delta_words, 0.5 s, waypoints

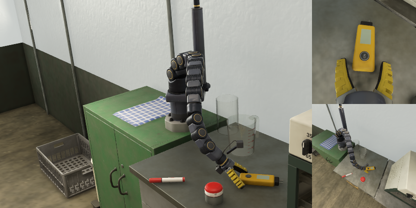R 243 842 1318, 69 69 -21, -29 0 -96, 69. Camera 856, -3 37 93, 100 9 0

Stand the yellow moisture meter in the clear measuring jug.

R right 1 up 5 away 1 tipaway 0 close 1
